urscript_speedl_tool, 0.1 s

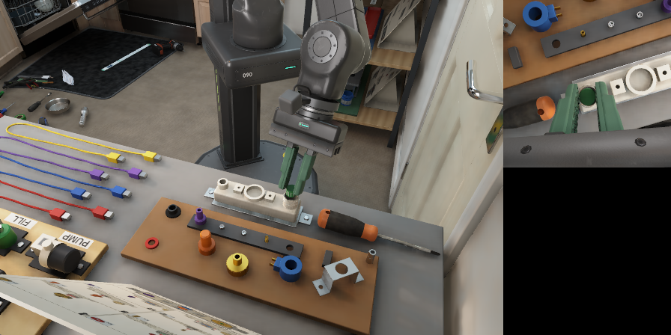R 66 446 448, -24 90 -37, -84 0 54, 17. Camera 527, 0 67 74, 100 0 0

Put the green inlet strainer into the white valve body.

speedl(in_tool([-0.017, -0.001, 0.027, 0.00, 0.00, 0.00]), a=5)
rq_move(227)
